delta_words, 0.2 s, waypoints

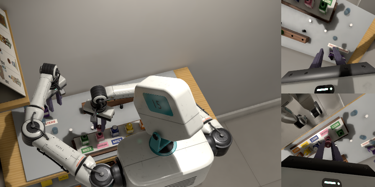R -87 1588 976, 0 100 0, -94 0 34, 27. L -300 1569 1075, 0 100 0, -64 0 -77, 41. Base. Camera 1728, 5 80 60, 100 -7 0

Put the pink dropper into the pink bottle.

R down 18 near 1 tipaway 0 close 10 L near 1 cw 1 B500500500
